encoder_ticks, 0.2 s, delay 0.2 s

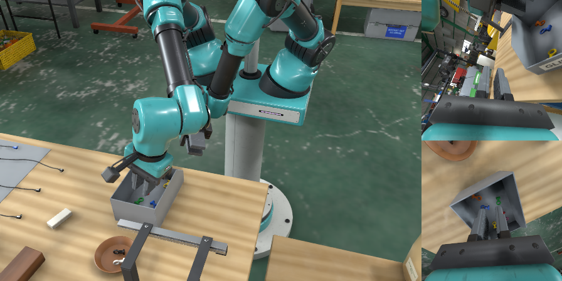R joints -21 57 74 -36 64 53, 748 -65 87, 5 -22 -97, -22 -95 21, 17. L joints -26 55 129 -127 97 -86, 596 5 94, 90 43 -7, 8 -32 -95, 12. Camera 1268 272 693, -74 -25 -62, -32 95 -1
1810,2694,2893,1640,2776,2650,17,1747,2679,3515,598,3155,1071,12

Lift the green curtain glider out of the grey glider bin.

1821,2703,2894,1634,2763,2654,17,1747,2680,3514,599,3154,1070,12
